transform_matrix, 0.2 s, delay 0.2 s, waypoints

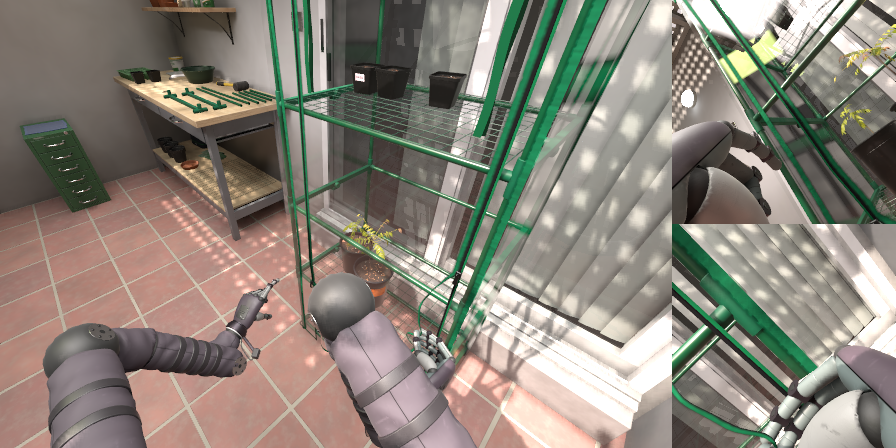R 497 -219 662, 97 18 -17, 18 -98 -1, 0, tips 18 32 141, 21 45 142, 4 40 139, -13 42 136, -27 45 121. L 703 228 546, 79 -36 -50, -46 21 -87, 82, tips 15 25 137, 15 -109 140, 7 -35 79, -9 -33 70, -22 -32 63. Camera 60 3 1356, 80 1 -60, 1 -100 0
right matrix: 0.166 0.184 0.969 0.497 0.024 -0.983 0.183 -0.219 0.986 -0.007 -0.168 0.662; gripper: 0.000; thumb: 0.018 0.032 0.141; index: 0.021 0.045 0.142; middle: 0.004 0.040 0.139; ring: -0.013 0.042 0.136; little: -0.027 0.045 0.121
left matrix: -0.416 -0.455 0.787 0.703 -0.910 0.210 -0.358 0.228 -0.003 -0.865 -0.501 0.546; gripper: 0.082; thumb: 0.015 0.025 0.137; index: 0.015 -0.109 0.140; middle: 0.007 -0.035 0.079; ring: -0.009 -0.033 0.070; little: -0.022 -0.032 0.063

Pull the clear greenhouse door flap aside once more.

right matrix: 0.173 0.173 0.970 0.497 0.025 -0.985 0.171 -0.219 0.985 -0.005 -0.174 0.662; gripper: 0.001; thumb: 0.016 0.047 0.136; index: 0.021 0.038 0.138; middle: 0.005 0.040 0.139; ring: -0.013 0.043 0.136; little: -0.027 0.046 0.121
left matrix: -0.416 -0.455 0.787 0.703 -0.909 0.211 -0.359 0.227 -0.003 -0.865 -0.501 0.546; middle: 0.007 -0.035 0.080; little: -0.022 -0.031 0.063
